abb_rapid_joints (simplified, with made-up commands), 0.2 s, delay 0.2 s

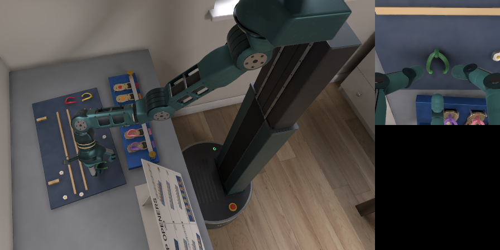R joints 5 38 46 36 -83 106, 555 17 52, -19 -3 -98, -36 -93 10, 46, tips 0 -31 153, 28 16 153, -27 16 152. Torso joints 759. Base. Camera 419 488 1135, -19 -46 -87, -97 24 9
MoveAbsJ [4.9,38.0,46.4,35.8,-83.4,106.1], v10, fine, tool0;
g_MoveTo 46.4;
Set_thumb [0.0,-31.4,152.7];
Set_index [27.6,15.9,152.8];
Set_middle [-27.0,15.6,152.1];
Set_torso [759.0];
Set_base [0.0,0.0,0.0];

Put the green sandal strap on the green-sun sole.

MoveAbsJ [5.0,38.6,41.0,36.2,-79.5,103.0], v150, fine, tool0;
g_MoveTo 46.2;
Set_thumb [0.0,-30.7,153.1];
Set_index [27.6,16.2,152.7];
Set_middle [-27.2,15.6,152.1];
